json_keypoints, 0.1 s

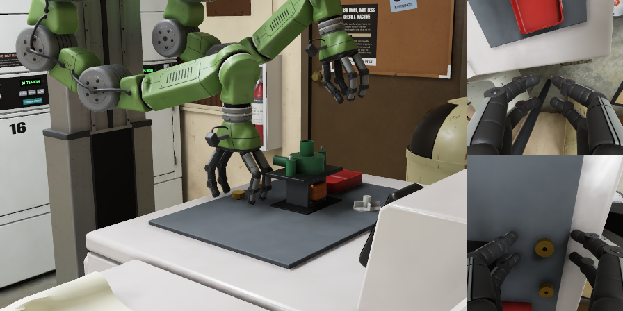R 445 -67 23, 0 0 -100, -100 -9 0, 73, tips 18 -45 147, 18 44 147, -18 45 146, -18 -46 146. L 487 282 189, 30 6 -95, -92 27 -27, 16, tips 18 16 147, 18 -16 147, -18 -16 147, -18 16 147. Base. Camera 1282 -985 378, -66 72 -22, 74 68 -2
{"right": {"points": [445.4, -66.1, 142.6, 491.8, -62.4, 22.6, 398.7, -70.9, 22.7], "thumb": [18.3, -45.4, 146.6], "index": [18.4, 44.1, 146.6], "middle": [-18.4, 44.7, 146.4], "ring": [-18.4, -45.7, 146.4]}, "left": {"points": [451.8, 275.2, 303.4, 470.8, 287.2, 184.2, 504.2, 277.6, 194.0], "thumb": [18.4, 16.2, 146.6], "index": [18.4, -15.8, 146.6], "middle": [-18.4, -15.8, 146.6], "ring": [-18.4, 15.8, 146.6]}, "base": [0.0, 0.0, 0.000]}

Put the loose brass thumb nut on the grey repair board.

{"right": {"points": [445.2, -66.3, 144.1, 491.0, -62.7, 24.0, 399.0, -71.4, 24.2], "thumb": [18.3, -44.4, 146.6], "index": [18.4, 44.7, 146.5], "middle": [-18.4, 44.6, 146.8], "ring": [-18.4, -42.3, 146.2]}, "left": {"points": [451.8, 275.1, 303.5, 470.7, 287.1, 184.2, 504.1, 277.4, 194.0], "thumb": [18.4, 16.6, 146.7], "index": [18.4, -15.7, 146.8], "middle": [-18.4, -15.7, 146.8], "ring": [-18.4, 15.7, 146.8]}}
